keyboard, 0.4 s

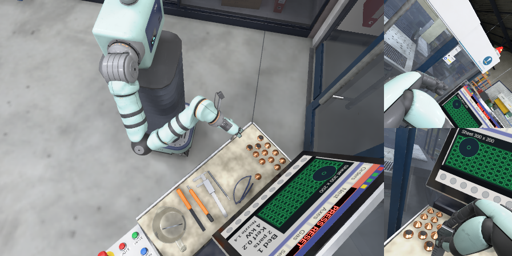R 180 970 346, 44 87 21, 64 -14 -76, 0, tips 14 35 104, 19 48 106, 2 46 105. L 133 613 745, -15 -8 -99, -98 -14 16, 81, tips 13 10 103, 18 -89 104, 3 -89 105. Camera 1111, 0 94 34, 100 0 0

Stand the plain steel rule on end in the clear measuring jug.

R> d3 r7 s4
